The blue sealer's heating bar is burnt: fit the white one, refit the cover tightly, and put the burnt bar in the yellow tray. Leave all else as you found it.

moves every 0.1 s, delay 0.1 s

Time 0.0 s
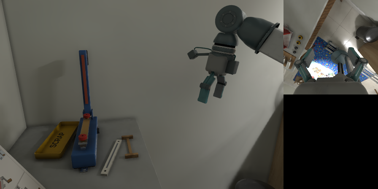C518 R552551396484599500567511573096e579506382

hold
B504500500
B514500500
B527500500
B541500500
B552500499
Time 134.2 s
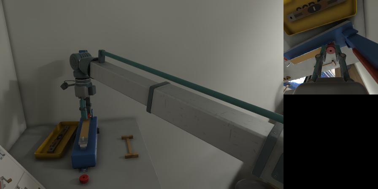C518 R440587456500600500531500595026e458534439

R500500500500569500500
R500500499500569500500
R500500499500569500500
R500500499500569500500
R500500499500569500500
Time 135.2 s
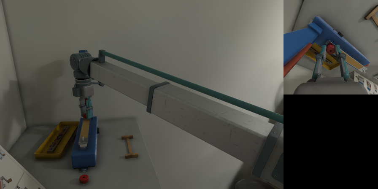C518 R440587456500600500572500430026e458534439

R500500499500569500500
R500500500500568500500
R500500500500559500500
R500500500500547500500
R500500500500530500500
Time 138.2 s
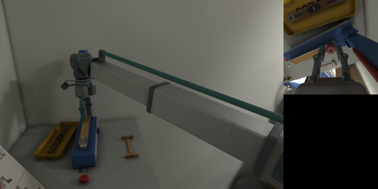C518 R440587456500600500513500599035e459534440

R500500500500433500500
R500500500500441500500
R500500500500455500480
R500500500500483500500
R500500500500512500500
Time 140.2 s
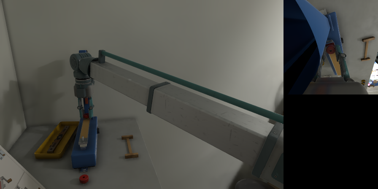C518 R440587456500600500599500484027e459534439

R500500500500569500500
R500500500500569500500
R500500500500569500500
R500500500500569500500
R500500500500568500500
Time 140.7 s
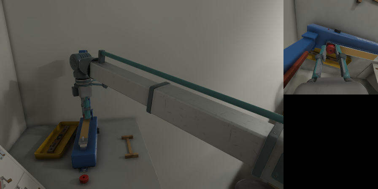C518 R440587456500600500538500408027e458534439

R500500500500559500500
R500500500500547500500
R500500500500530500500
hold
hold
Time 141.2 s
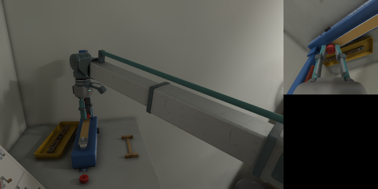C518 R440587456500600500460500408027e458534439

hold
hold
R500500500500487500510
R500500500500473500508
R500500500500455500500
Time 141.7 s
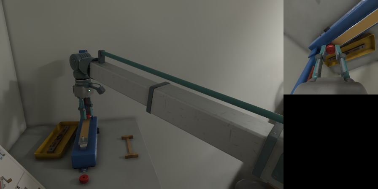C518 R440587456500600500459500409027e458534439

R500500500500443500500
R500500500500435500500
R500500500500432500500
R500500500500432500500
R500500500500431500500
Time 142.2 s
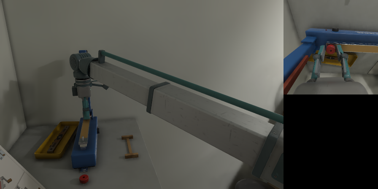C518 R440587456500600500537500407035e458534439

R500500500500431500500
R500500500500431500500
R500500500500431500500
R500500500500431500500
R500500500500431500500
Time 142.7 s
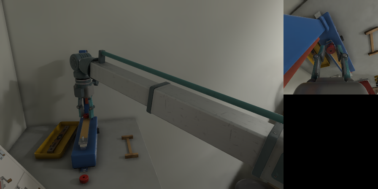C518 R440587456500600500598500482035e459534439

R500500500500431499500
R500500500500431499500
R500500500500431500500
R500500500500431500500
R500500500500431500500
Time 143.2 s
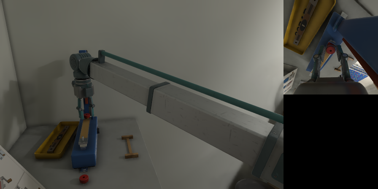C518 R440587456500600500567500574035e458534439

R500500500500431500500
R500500500500431500500
R500500500500431500500
R500500500500433500500
R500500500500441500500
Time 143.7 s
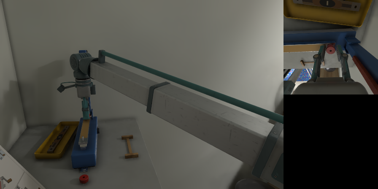C518 R440587456500600500473500596035e458534439

R500500500500455500480
R500500500500483500500
R500500500500512500500
R500500500500539500500
R500500500500556500500
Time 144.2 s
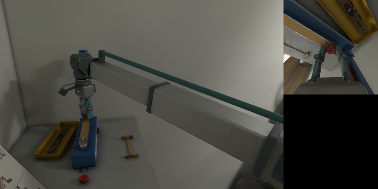C518 R440587456500600500429500571028e458534440

R500500500500565500500
R500500500500568500500
R500500500500569500500
R500500500500569500500
R500500500500569500500
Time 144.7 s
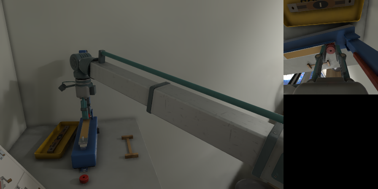C518 R440587456500600500512500599027e459534439

R500500500500569500500
R500500500500569500500
R500500500500569500500
R500500500500569500500
R500500500500569500500
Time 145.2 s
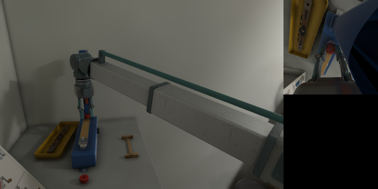C518 R440587456500600500590500543027e459534439

R500500500500569500500
R500500500500569500500
R500500500500569500500
R500500500500569500500
R500500500500570500500
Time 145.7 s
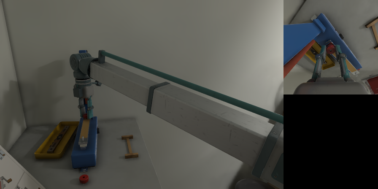C518 R440587456500600500584500446027e458534439

R500500500500484500500
hold
hold
hold
hold
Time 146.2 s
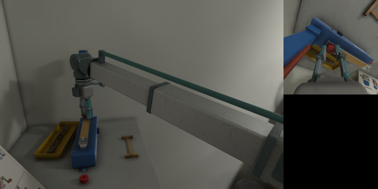C518 R440587456500600500577500436026e458534439

R500500500500504500500
R500500500500509500500
R500500500500514500500
R500500500500514500500
R500500500500510500500
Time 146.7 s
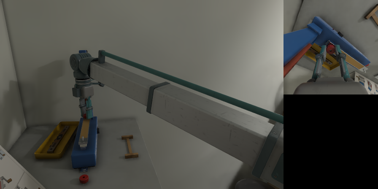C518 R440587456500600500576500435026e458534439

R500500500500506500500
hold
hold
hold
R500500500500504500500
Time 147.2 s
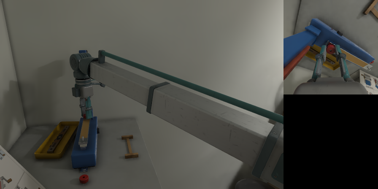C518 R440587456500600500570500429026e458534439

R500500500500507500500
R500500500500510500500
R500500500500510500500
R500500500500508500500
hold
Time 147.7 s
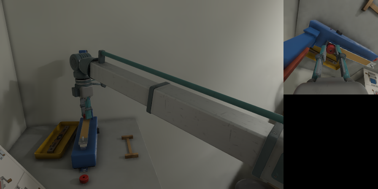C518 R440587456500600500563500423026e458534439

hold
hold
R500500500500501500519
hold
hold
hold
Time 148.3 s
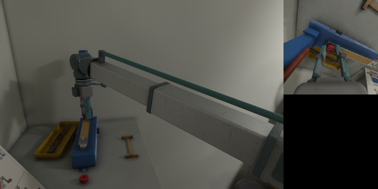C518 R440587456500600500561500421032e458534439

hold
hold
R500498500
R500486500501497501500
R500474498501492502500
R503472486503479503500
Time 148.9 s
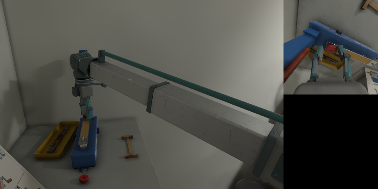C518 R440586456500600500561500421045e458533439

R505479472505468504500
R507490459507459505500
R509495453508457505500
R510497450509456504500
R510499448509456503500
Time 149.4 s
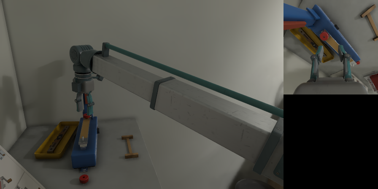C518 R442578445492600506589509456045e465526425

R509500447510456502500
R510501447509456500500
R510500447508456498500
R511500447507456496500
R511500447506456494500
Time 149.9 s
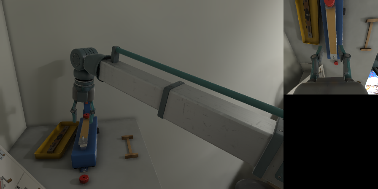C518 R446578422484598512597513520045e475528401

R511502447504456492500
R510507450502455491500
R509513454501455490500
R508521459500456490500
R508527463499456491500
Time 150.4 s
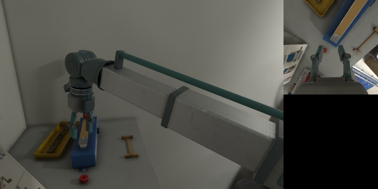C518 R451580400488599508565501576045e478529382

R507534467498456491500
R506538470497457492500
R505536476497463494500
R504529483497471495500
R502518490498482497500
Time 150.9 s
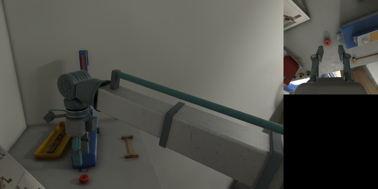C518 R454593386498600502507498600045e476541373

hold
R500503498500497500500
hold
hold
hold
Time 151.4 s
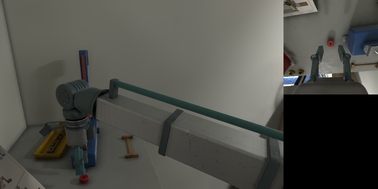C518 R454598383500600500491500600045e476545371

R501509501
R501517500
R501524500
R500523500
R500521500
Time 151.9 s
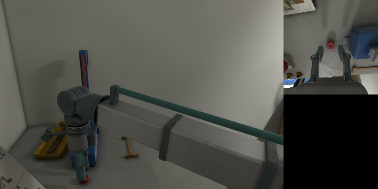C518 R454604383500600500491500600045e476549371

R500517500
R500510500
R500505500
hold
R500501500500500500470
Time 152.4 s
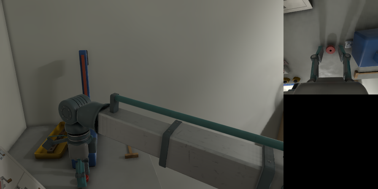C518 R454609383500600500491500600045e476554371

hold
hold
hold
hold
hold
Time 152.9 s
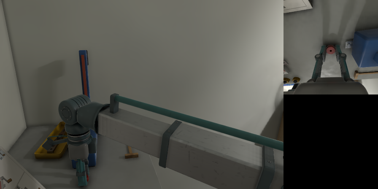C518 R454609383500600500491500600027e476555371

R500498500
R500490500
R500481500
R500476500
R500477500
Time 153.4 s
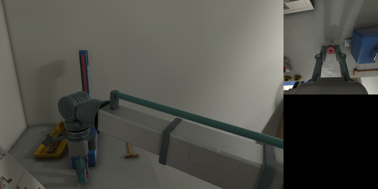C518 R454605383500600500491500600027e476552371

R500484500
hold
hold
hold
hold
R500491503500490500500
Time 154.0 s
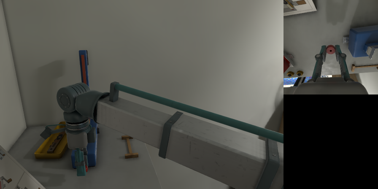C518 R454600383500600500491500600027e476547371

R499480507500480500500
R498468511500468500500
R497462514500460500500
R496459516500456500500
R496459517500454500500
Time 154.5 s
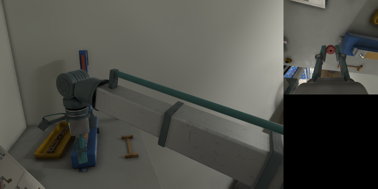C518 R454590387500600500455500589027e475539374

R495463520500454500500
R495468524500453500500
R493481532500454500500
R492493537500454500500
R491506539500457500500
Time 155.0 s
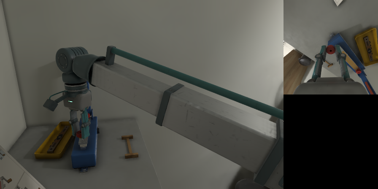C518 R451576397500600500409500541027e473526383

R492512535501462500500
R494515524501473500500
R497516513501485500500
R499512506
R500507502500498500500
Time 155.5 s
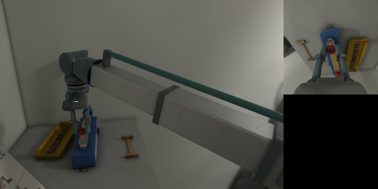C518 R449581409500600500400500498027e469529395

hold
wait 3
R500500500
R500502500
R500505500
R500507500
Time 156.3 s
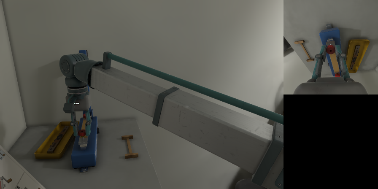C518 R449583409500600500400500497027e469531395

R500507500
R500507500
R500506500
R500505500
hold
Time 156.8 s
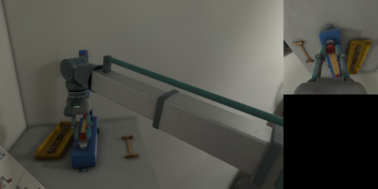C518 R449586409500600500400500497027e469533395

hold
R500501500500512500500
R500501500500525500500
R500501500500542500500
R500501500500553500500
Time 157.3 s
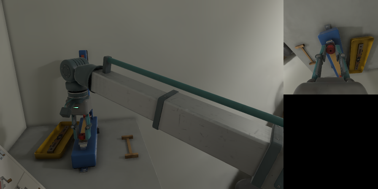C518 R449586409500600500401500514027e469534395

R500501500500561500500
R500501500500564500500
R500501500500565500500
R500501500500565500500
R501501500500565500500
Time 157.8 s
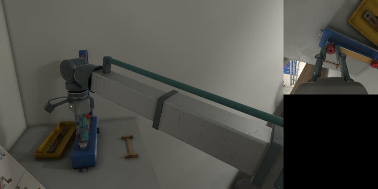C518 R448586409500600500449500586027e469534395

R501501500500565500500
R501501500500565500500
R501501500500565500500
R501501500500565500500
R501501500500565500500
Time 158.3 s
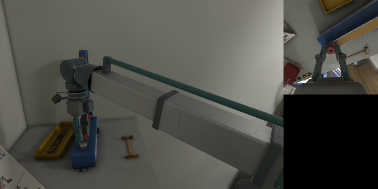C518 R448586409500600500541500591027e469534395

R501501500500565500500
R501501500500565500500
R501501500500565500500
R501501500500565500500
R500501500500565500500
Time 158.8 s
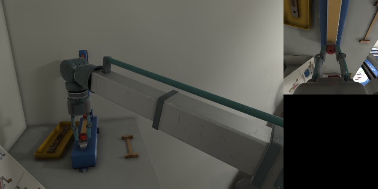C518 R449586409500600500598500520027e469534395

R500501500500565500500
R500501500500565500500
R500501500500565500500
R500501500500565500500
R500501500500565500500
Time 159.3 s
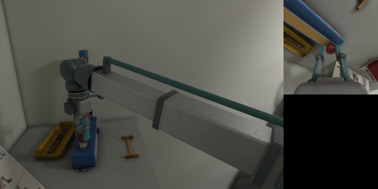C518 R449586409500600500573500431027e469534395

R500501500500565500500
R500501500500563500500
R500501500500555500500
R500501500500544500500
R500501500500528500500
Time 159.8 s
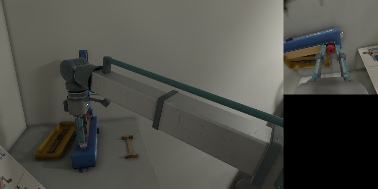C518 R449586409500600500492500400027e469534396

hold
hold
hold
hold
R500501500500488500510
R500501500500474500508
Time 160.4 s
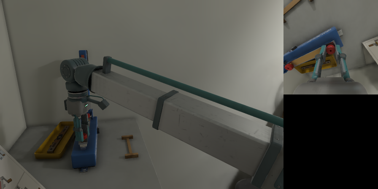C518 R449586409500600500474500403027e469534396

R500501500500457500500
R500500500500445500500
R500499500500437500500
R500499500500435500500
R500500500500434500500
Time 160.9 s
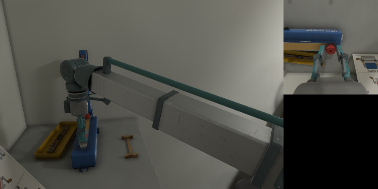C518 R449586409500600500533500406035e469534395

R500500500500434500500
R500500500500434500500
R500500500500434500500
R500500500500434500500
R500500500500434500500
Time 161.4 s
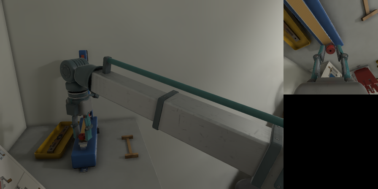C518 R449586409500600500597500474035e469534395

R500500500500434500500
R500500500500434500500
R500500500500434500500
R500500500500434500500
R500500500500433500500
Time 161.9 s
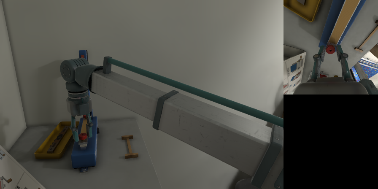C518 R449586409500600500576500565035e469534395

R500500500500433500500
R500500500500434500500
R500500500500434500500
R500499500500434499500
R500499500500434500500
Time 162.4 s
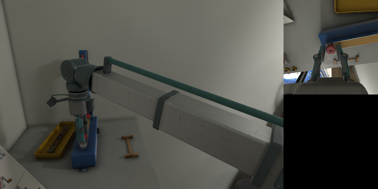C518 R449586409500600500489500599035e469534395

R500500500500434500500
R500500500500434500500
R500500500500434500500
R499500500500434500500
R500500500500434500500
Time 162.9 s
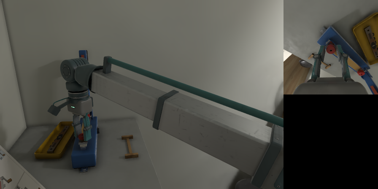C518 R449586409500600500412500547035e469534395

R500500500500435500500
R500500500500443500500
R500500500500457500480
R500500500500484500500
R500500500500511500500
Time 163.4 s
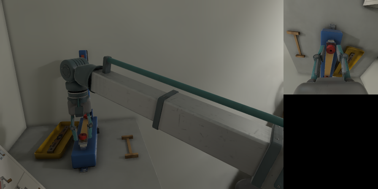C518 R449586409500600500407500462035e469534395

R500500500500537500500
R500500500500554500500
R500500500500563500500
R500500500500565500500
R500500500500566500500
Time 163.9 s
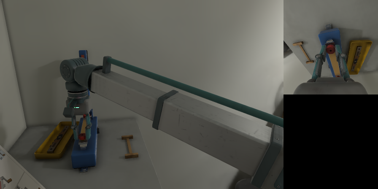C518 R449586409500600500400500509026e469534395

R500500500500566500500
R500500500500566500500
R501500500500566500500
R501500500500566500500
R501500500500567500500
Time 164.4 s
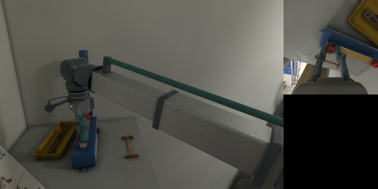C518 R448586409500600500451500587026e469534396

R501500500500567500500
R501500500500566499500
R501500500500566499500
R501500500500566499500
R501500500500566500500
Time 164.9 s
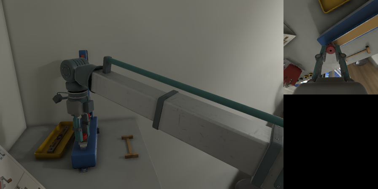C518 R448586409500600500544500590026e469534396

R501500499500566500500
R501500499500566499500
R500500499500567499500
R500500499500567499500
R500500500500566499500
